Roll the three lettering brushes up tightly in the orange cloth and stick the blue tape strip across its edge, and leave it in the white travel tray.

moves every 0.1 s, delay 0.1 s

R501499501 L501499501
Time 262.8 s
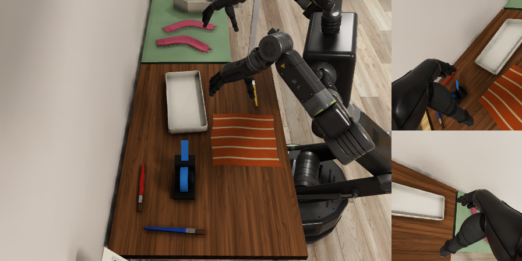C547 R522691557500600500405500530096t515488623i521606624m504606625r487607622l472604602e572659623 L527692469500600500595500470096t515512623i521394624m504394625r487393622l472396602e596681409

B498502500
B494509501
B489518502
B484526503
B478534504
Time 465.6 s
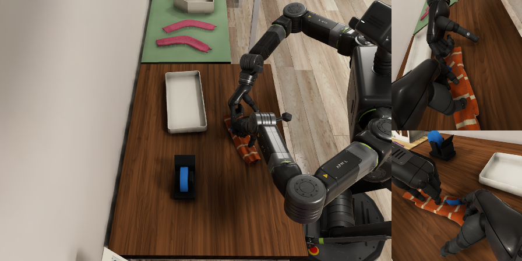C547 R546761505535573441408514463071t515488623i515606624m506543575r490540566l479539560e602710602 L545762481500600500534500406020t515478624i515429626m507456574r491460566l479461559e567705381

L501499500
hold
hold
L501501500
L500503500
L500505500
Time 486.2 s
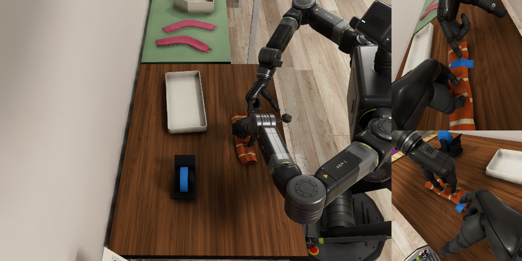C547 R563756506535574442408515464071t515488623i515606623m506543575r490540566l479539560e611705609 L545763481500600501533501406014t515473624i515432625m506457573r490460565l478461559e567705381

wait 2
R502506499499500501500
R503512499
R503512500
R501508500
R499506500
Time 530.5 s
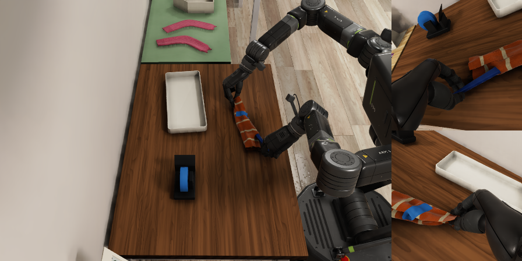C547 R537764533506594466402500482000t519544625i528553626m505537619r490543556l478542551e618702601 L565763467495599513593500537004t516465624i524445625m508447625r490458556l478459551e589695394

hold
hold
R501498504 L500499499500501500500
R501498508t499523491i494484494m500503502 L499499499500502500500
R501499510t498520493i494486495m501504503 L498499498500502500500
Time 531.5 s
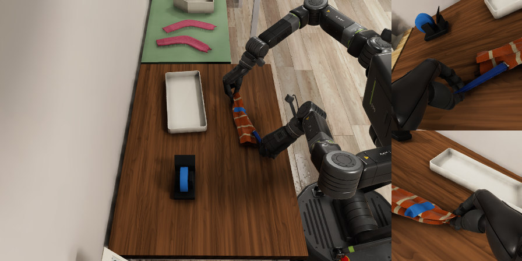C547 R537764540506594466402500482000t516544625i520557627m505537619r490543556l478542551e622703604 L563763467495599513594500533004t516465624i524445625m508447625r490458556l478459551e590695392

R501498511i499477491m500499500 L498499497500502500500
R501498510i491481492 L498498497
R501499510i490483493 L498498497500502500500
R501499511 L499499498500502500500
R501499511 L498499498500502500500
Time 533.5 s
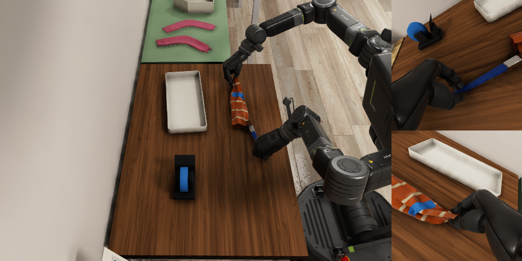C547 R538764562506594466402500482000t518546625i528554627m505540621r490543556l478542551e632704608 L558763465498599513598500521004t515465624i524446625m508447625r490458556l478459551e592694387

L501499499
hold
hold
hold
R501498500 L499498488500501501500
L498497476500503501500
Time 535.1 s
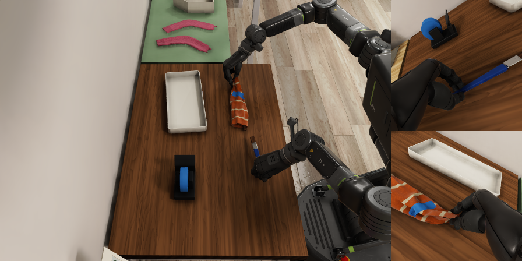C547 R538764562506594466402500482000t518546625i528554627m505540621r490543556l478542551e632704608 L554760441498599514599500510004t515465624i524446625m508447625r490458556l478459551e607694364

hold
L494498491500508500500
Rt498507498i495494498m501509504r500500501l501499501 L488498484500516500500e516498484
Rt497486501i498509501m502526506r500499504l501498503 L485499480500519500500e517498484
Rt497470501i497526500m501542506r500498508l501498507 L485499481500520500500e513499489
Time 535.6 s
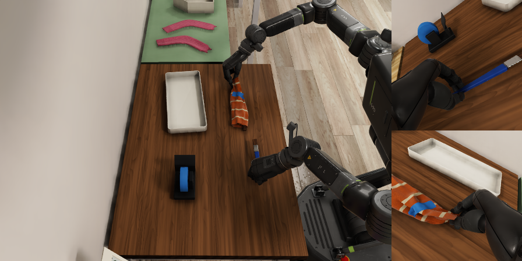C547 R538764562506594467402500482000t518546625i527556627m506545622r490542557l479541552e632704608 L550760436501599513600500492004t515465624i524446625m508447625r490458556l478459551e612693360

Rt498464499i498526499m501536503r500498505l500499505 L485499481500520500500
Rt499471498i499518498m500524499l500499503 L484498481501520500500
Rt500485498i498511498r500500502l500500502 L484499480501519500500
Rr500500502 L484498481500519501500
Rr500500502l500500502 L485498481500519501500
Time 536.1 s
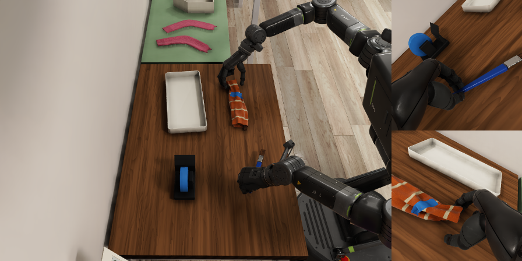C547 R538764562506594467402500482061t515509624i524584625m507585625r490541564l479540558e632704608 L541760426507599512590499457004t515465624i524446625m508447625r490458556l478459551e616695357

Rr500500502 L485499481500520501500
L485499481500520500500
L485499482500520500500
Rr500500501l501500501 L486498482500520501500
L486499482500520501500
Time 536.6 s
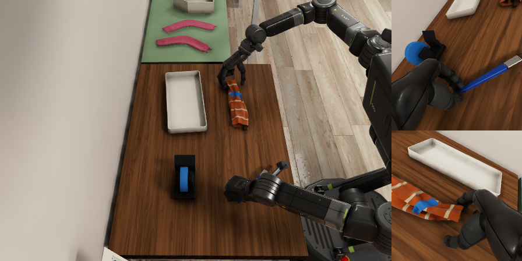C547 R538764562506594467402500482062t515508624i524585625m507585625r490540566l478539559e632704608 L533760416510599509570500428004t515465624i524446625m508447625r490458556l478459551e612702359

L485499481500520500500
L485499482500519500500
L485499482500519500500
L485499482500519500500
L488502486500516500500
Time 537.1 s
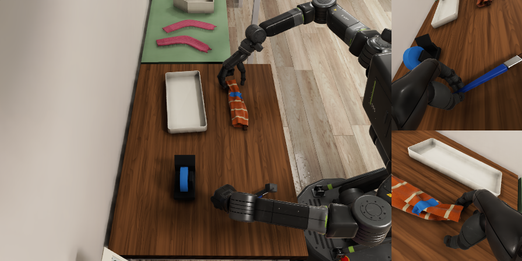C547 R538764562506594467402500482062t515508624i524585625m507585625r490540566l479539560e632704608 L525760407513599506540500408004t515465624i524446625m508447625r490458556l478459551e601708370

R501498501 L492506490500511500500
R501497505 L496511493
R501495510 L499512496499502501500t502479493i498509497m498509496r500499500
R501494512 L501508498t500493498i499503499m499503499
R500493512 L501502499t500501500i500499500m500499500r500501500
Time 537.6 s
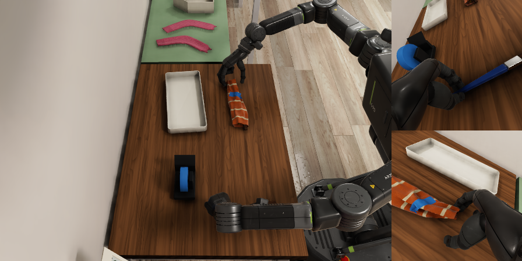C547 R538763566506594467402500482062t515508624i523585625m507585625r490540566l479539560e633704609 L522765404513599504530500405005t515466625i524446625m508446625r490457556l478459551e596711378

R500491510 Li500498500m500499500r500501500
R500489508 Lt500501500i500498500m500498500
R501486505 Lt500501500i500498500m500498500
R501483503 L501497499t500505500i500494500m500492500r500500501l500501501
R500482502 L501489499t500508500i500491500m500487500r500502503l501502503
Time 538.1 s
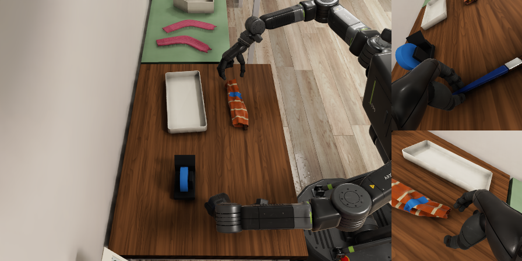C547 R538757570506594467402500482062t515508624i523585625m507585625r490540566l479539560e634703609 L522765404513599504530500405011t515469625i524442625m508443625r490458556l478459551e596711378

R501483502 L501479499t500505499m499490500r500501506l501502505e499488500
R501489501 L502474500m498495500r500501504e499485499
R501495500 L502476500t500499500i500498500m498500500r500500503e499487500
L501485500r500500502l500500502
Lr500500502
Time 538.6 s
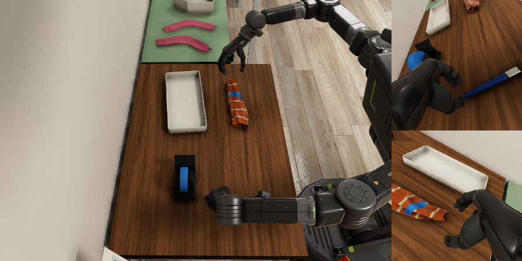C547 R538753570506594467402500482062t515508624i523585625m507585625r490540566l479539560e635703609 L522755404513599504530500405025t515473625i524434625m506433625r490460562l479461556e596705377

Lr500500502l500500502
Lr500500502
L502499499r500500502l501500502
Lr500500502
R501498498t500506500i500494500m500494500 L504498510501496499500
R500498495501500500500t500512500i500489500m500489500 L509495529501490498500
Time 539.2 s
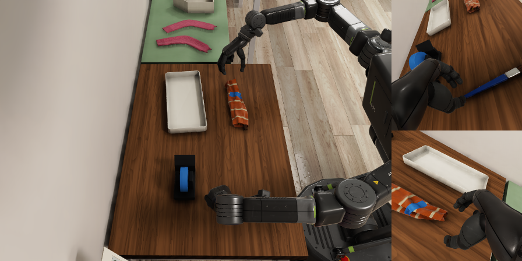C547 R538753570506594467402500482062t515508624i523585625m507585625r490540566l479539560e635703609 L522754404513599504531500405024t515473625i524434625m506434625r490460565l479461559e597705376

R500498492502500500500t500512500i500488500m500488500 L514492543502485497500
R500498491503500501500t500501500i500499500m500499500 L517491550503482497500e513490482
R500498490t500507499i500497499m499497499r500500499l500500499 L517492552503481496500e509487489
R500498490502500501500t500501500i500497500m500497500r500499500l500499500 L517491554503481496500e505486495
R500498491503500500500t500504500m500495500 L517492554503481496500t500503500i500497500m500497500e501485501
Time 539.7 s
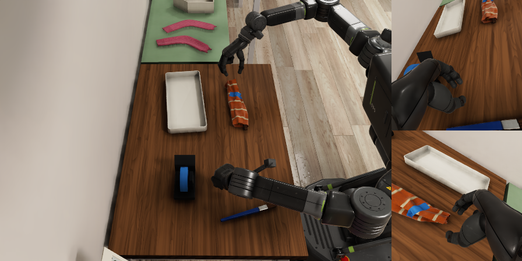C547 R537752566505595470402500482041t515519624i524575625m506576625r490540566l479539559e633702609 L529751429517598512557500418024t515473625i524434625m506434625r490460566l479461560e603699369

R499497491503499500500t500503500i500499500m500499500r500500501 L516492555503481496500e497483507
R500497491502499501500t501514497i500495499m500494498r500501498l500501498 L516494554504482496500e492481514
R500499491502500501500t500501500i500499500m500499500r500501500l500501500 L515498554504483495500e490480519
R500497490502500501500t500505499i500496500m500496500r500500499l500501499 L514499555505484494500e487479526
R500498490502500500500t499494502i500502501m500502502r500500501l500500501 L513501555505484494500e486477532
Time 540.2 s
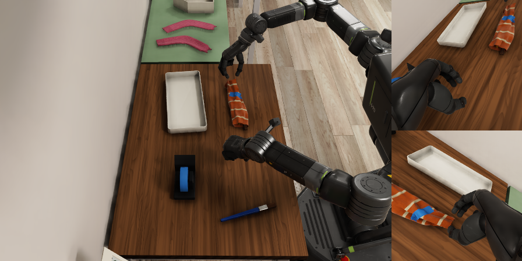C547 R537752562505596474402500481027t516527623i524570625m506570624r490541565l479539559e631701608 L537749459519595524580498441030t515476625i524431625m506431625r490460566l479461560e599688377

R500498492502500500500m500502501 L513501553505484494500e486475538
R500498495 L513501554505484494500
Rt500498500 L513501554505484494500
R501498499 L513501554505484494500
L514501554505484494500e489495546
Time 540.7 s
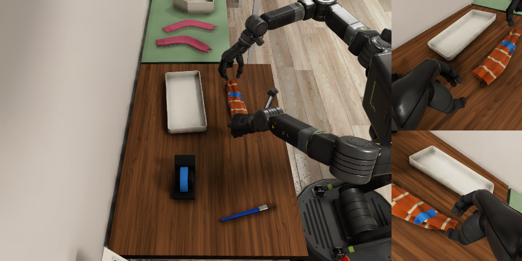C547 R536752560505597476402500481033t515523625i524571626m506572626r490541566l478539560e630700607 L544750489521590538593493465030t515476625i524431625m506431625r490460566l479461560e592676400

Re500500500 L513501554505484494500e488509541
L513501554505484494500e490511544
L513501554505484494500e494507548
L512500548504486495500e496509544
L508500528503491497500e498507526
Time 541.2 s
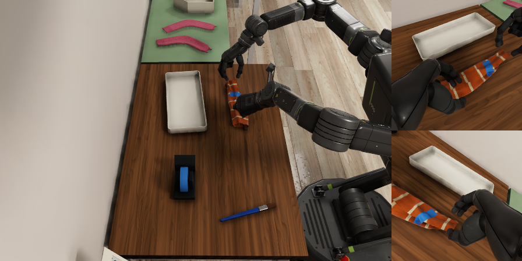C547 R536752560505597476402500481034t515522624i524571626m506572626r490541566l478539560e630700607 L550751519519584550598484492030t515476625i524431625m506431625r490460566l479461560e588680423

Le499504508
hold
hold
hold
hold
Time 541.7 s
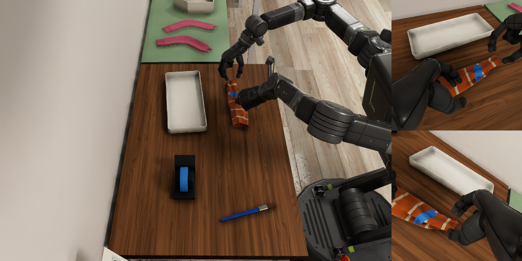C547 R536752559505597476402500481034t515522624i524571626m506572626r490541566l478539560e630700607 L551751523517583553598482496030t515476625i524431625m506431625r490460566l479461560e588681424

hold
R502499500
hold
hold
R505500499500501507500t500502500i500498500m500498500 L501501503e498507504
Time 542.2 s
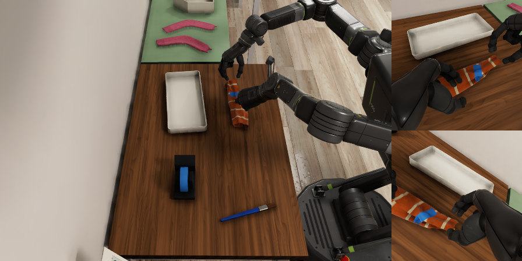C547 R537752560505597476402500481034t515522624i524571626m506572626r490541566l478539560e630701607 L551751523517583553598482496030t515476625i524431625m506431625r490460566l479461560e588681424

R509502499500501514500t500504499m500497499 L501505507e497512506
R512504499500501517500t501512498i500494499m500494498r500500498l500500498 L502507509e496516508
R512503499499501517500t500503499i500498499m500498499r500499500l501500500 L502506508500500501500e497514506
R511504498499501516500t501508499i500495499m500496499r500500498l501500499 L501506508e497514508
R510503498499501516500t500495501i500502500m500501501r500500501l500500501 L501506508e498513507
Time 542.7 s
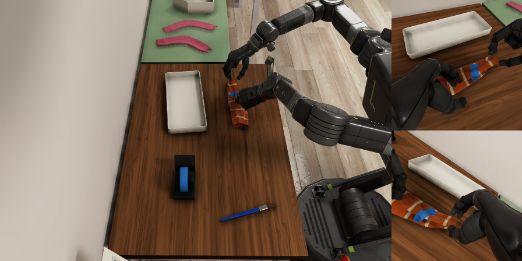C547 R540754560480595475405475483022t515530623i523567625m506567624r490540565l479539559e644705612 L551754527517584552598482496030t515476625i524431625m506431625r490460566l479461560e586687427

R510504499499501515500i500502501 L501506507e498513508
R509502499500501515500l500500501 L501504507e499511506
R509503499500500513500 L502505506e498513507
R507502498500500510500m500501500 L501503505500501501500
R506502499500501508500 L501503504
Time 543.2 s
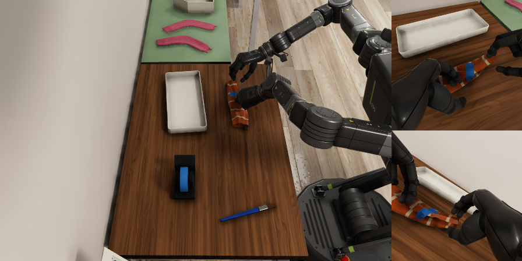C547 R544756560456586475414451485027t515526624i524569626m506568625r490540566l479539560e652707613 L551758531517583552598483496030t515476625i524431625m506431625r490460566l479461560e586693430

R506501499499501509500 L501502503
R506501500499500509500 L501502502e500506504
R505501499500500509500 Le500506502
R504501499500501510500
R503501497499500509500
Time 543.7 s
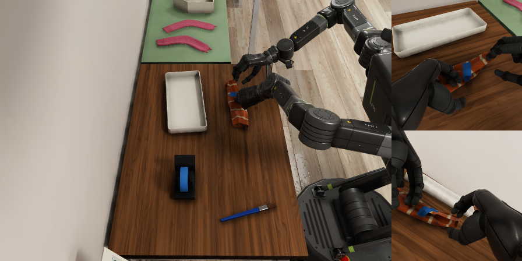C547 R546757560443578475422438486028t515525624i524568626m506569625r490540566l479539560e655707613 L551759533517584552598483495030t515476625i524431625m506431625r490460566l479461560e586695431

R497501496499499506500
R491501496
R489500497
R489499498
R489499497
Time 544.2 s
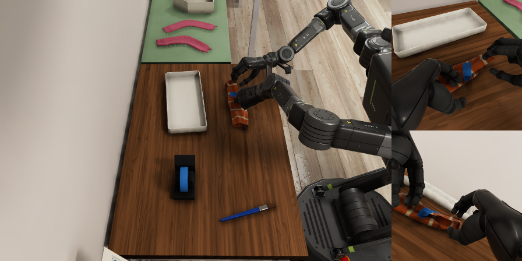C547 R542758559438574474427433486028t515525624i524568626m506569625r490540566l479539560e650708613 L551759533517584552598483496030t515476625i524431625m506431625r490460566l479461560e586695431

R491499498
R495498498
R499498499
hold
hold
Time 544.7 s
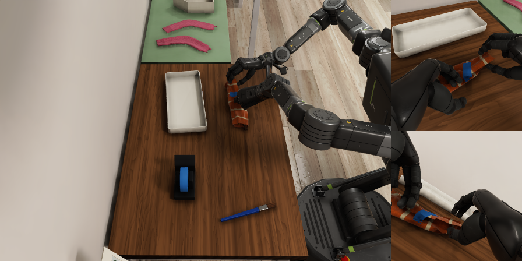C547 R539758558437574474427433486028t515525624i524568626m506569625r490540566l479539560e647708612 L551759533517584552598483495030t515476625i524431625m506431625r490460566l479461560e586695431

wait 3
R501498498
hold
hold
Ri500499500
Rt500504500i500494500m500495500 L501501499
R500498499 L501503499e499509499
Ri500494500m500495500 L501503499e498513500
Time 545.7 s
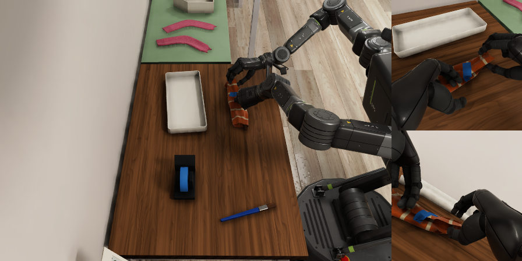C547 R539758558437574474427433486024t515527624i524565626m506566625r490540566l479539560e647708612 L551760533517584552598483495030t515476625i524431625m506431625r490460566l479461560e585697431

Rt500503500i500494500m500495500 L501503499e499511499
Rt500503500i500494500m500495500 Le499507501
Rt500503500i500494499m500495500
Rt499504500i500494499m500495500
R500498499t499504500i500494500m500495500
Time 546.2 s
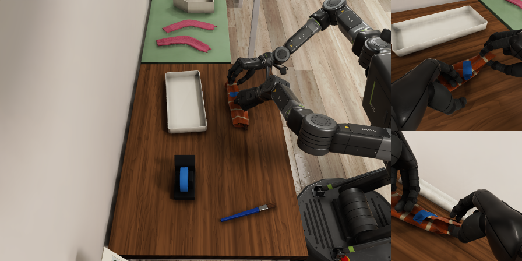C547 R538758558437574474427433486011t516532624i524556625m506559625r490540566l479539560e647708612 L552761533517584552598483495030t515476625i524431625m506431625r490460566l479461560e585700430

Rt500504500m500495500
Rt500504500i500495500m500495500
Rt500504500i500494499m500495500
Rt500504500m500495500
Rt500504500m500494500
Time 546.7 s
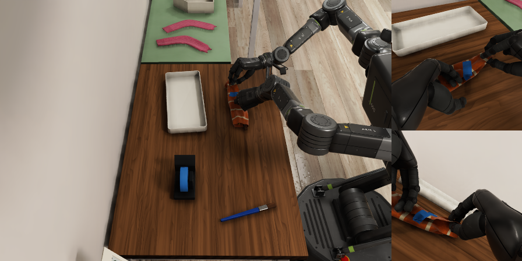C547 R538758558437574474427433486000t515537624i524549625m507551626r490540566l479539560e647708612 L551761533517584552598483495030t515476625i524431625m506431625r490460566l479461560e585700430

Rt500506500
hold
Rt501505499
Rt501513496i498495498m499493496r500500499l500500499
Rt502521492i497491496m498489494r500500497l500500497 L501500500
Rt503526489i496489495m498487492l501500497 L501502500e500509501
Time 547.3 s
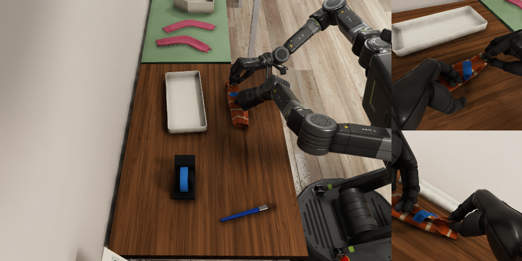C547 R538758558437574474427433486000t515537626i524547625m507549627r490540565l479539559e647708612 L551761533517584552598483496030t515476625i524431625m506431625r490460566l479461560e585700430

Rr500500497 L501503499e500512499
Rr500500497l501501498 L501504498e499513501
Rl500500498 L501504499m500499501e499512502
Ri494491496r500500497l500500498 L501505499e500512501
Rr500500497l500500498 L501498499e501497502
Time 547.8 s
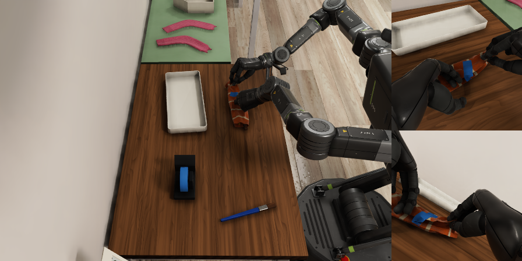C547 R538759558437574474427433486000t515539625i526546624m505546625r490540561l479540555e646708612 L551762533516584552599484495029t515476625i524431625m507433624r490460566l479461560e585705430

Rl500501498 Lm499496502
Ri497489495r500501497l500501498
Rl500501498
Lm500498500
Ri494491496r499501499l500501499
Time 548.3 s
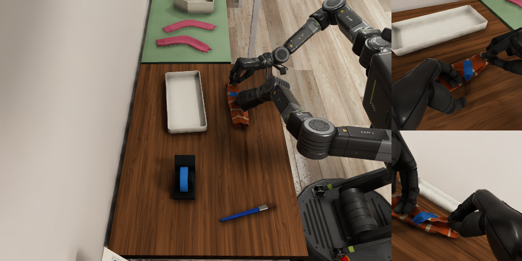C547 R538759558437574474427433486000t515540625i526547625m505546625r490541557l479541552e646708612 L551762533516584552599483495030t515476625i524431625m506431626r490460566l479461560e585704430

R500497499l500501499
R499494499r499501499
R498490498i496490495r500502499
R497489498i496489495
R497489499
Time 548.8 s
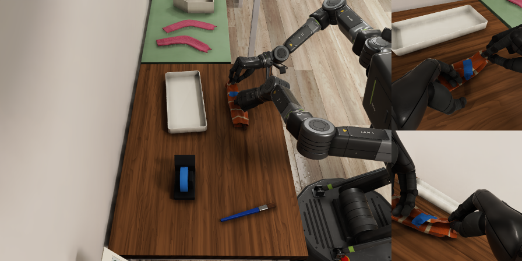C547 R537756558437574474427433486000t515540625i524547625m504546625r490543556l478542551e646707612 L552762533517584552598483495030t515476625i524431625m506430625r490460566l479461560e585704430

R497489499
R497489499
R497489499
R497489499
R497488499
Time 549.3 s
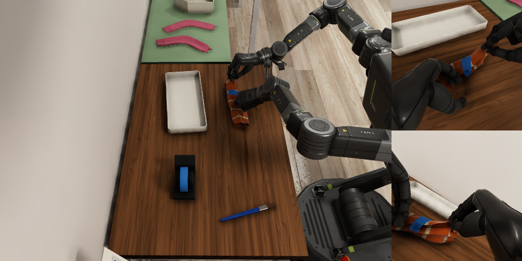C547 R535752558438574474427433486000t514540625i523548625m504546625r490543556l478542551e646707612 L551762533517584552598483495031t515476625i524431625m506429626r490460566l479461560e585704430

R498490499 Lm500501500
hold
hold
hold
hold
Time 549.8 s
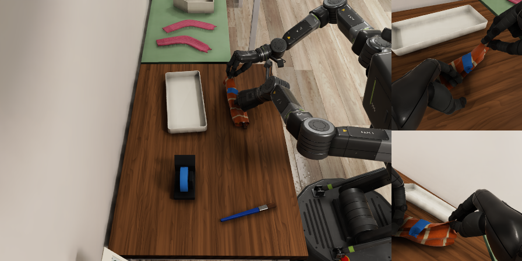C547 R534749558437574474427433486000t514540625i523548625m504546625r490543556l478542551e646706612 L551762533517584552598483495030t515476625i524431625m507430626r490460566l479461560e585704430

hold
L500496499m499501500
R501498499 L499494499e500505499
L498495499e500509499
L498499499e500510501
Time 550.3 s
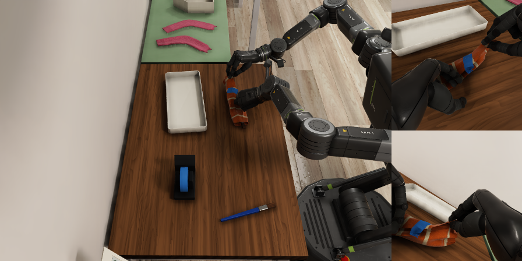C547 R534749558437574474427433486000t514540625i523548625m504546625r490543556l478542551e646706612 L551761533517584552598483496030t515476625i524431625m506431625r490460566l479461560e585705429

L498501499m501500500e500510501
L500503499e500511501
L501502499e500511501
L501502499m500499500e501510501
Le500507502
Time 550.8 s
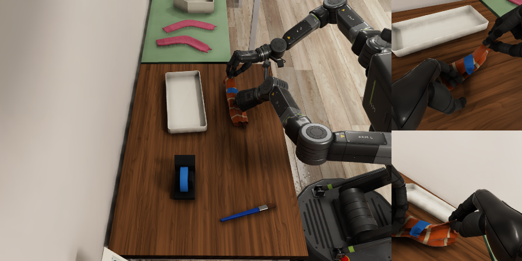C547 R534749558437574474427433486000t514540625i523548625m504546625r490543556l478542551e646707612 L550762533517584552598483495030t515476625i524431625m507431625r490460566l479461560e585710429

hold
hold
L501500499
Lm499498500
R500497500
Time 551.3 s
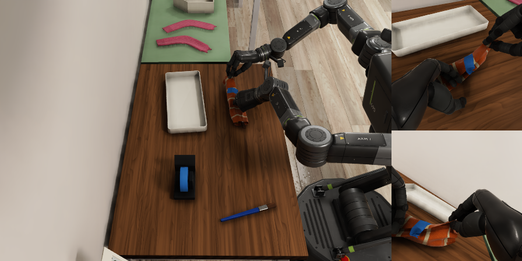C547 R534749558437574474427433486000t514540625i523548625m504546625r490543556l478542551e646707612 L550763533516584552599484495030t515476625i524431625m507432625r490460566l479461560e585711429

R499496501
R499495502
R499494502 Lm499498501
R499494502
R499494503
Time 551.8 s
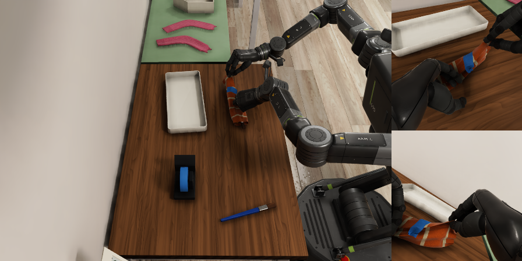C547 R534748559438574474427433486000t514540625i523548625m504546625r490543556l478542551e646707612 L550762533516584552599484495030t515476625i524431625m506431625r490460566l479461560e585711429

R499494503
R499494503
R499494503
R499495503
R500496502
